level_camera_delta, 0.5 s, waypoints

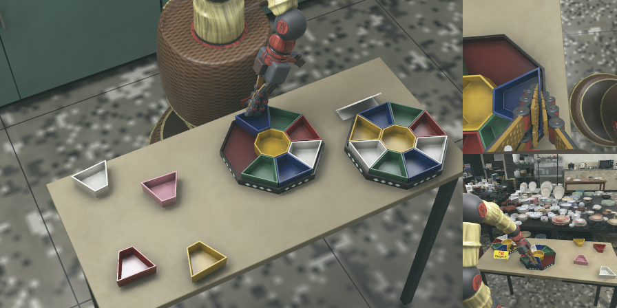R 47 1587 1397, -33 92 -21, -44 4 90, 3. Camera 2439, -1 79 62, 100 1 0

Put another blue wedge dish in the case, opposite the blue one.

R501510500500501499516
